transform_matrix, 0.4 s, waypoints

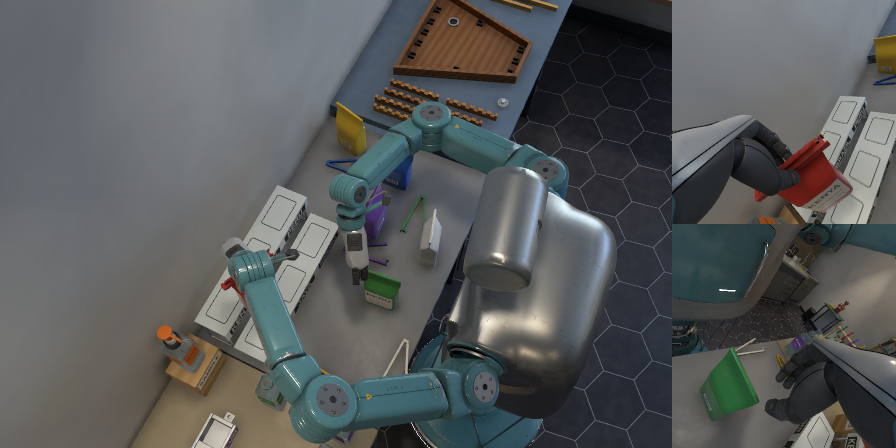R 387 30 213, 1 -1 -100, -46 89 -1, 27, tips 16 26 125, 21 68 126, 4 68 125. L 581 191 370, -1 -1 -100, -91 41 0, 11, tips 15 -33 124, 21 -58 126, 4 -59 125. Base. Camera 98 562 1641, 25 -38 -89, -90 -43 -6
right matrix: -0.889 -0.458 0.007 0.387 -0.458 0.889 -0.006 0.030 -0.003 -0.008 -1.000 0.213; gripper: 0.027; thumb: 0.016 0.026 0.125; index: 0.021 0.068 0.126; middle: 0.004 0.068 0.125
left matrix: -0.408 -0.913 -0.007 0.581 -0.913 0.408 -0.005 0.191 0.007 0.004 -1.000 0.370; gripper: 0.011; thumb: 0.015 -0.033 0.124; index: 0.021 -0.058 0.126; middle: 0.004 -0.059 0.125
base: 0.000 0.000 0.000

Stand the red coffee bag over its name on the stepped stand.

right matrix: -0.889 -0.458 0.006 0.387 -0.458 0.889 -0.005 0.031 -0.003 -0.008 -1.000 0.213; middle: 0.005 0.067 0.125
left matrix: -0.110 -0.994 0.001 0.652 -0.994 0.110 0.001 0.219 -0.001 0.000 -1.000 0.358; gripper: 0.000; thumb: 0.017 -0.051 0.118; index: 0.020 -0.046 0.121; middle: 0.004 -0.054 0.123
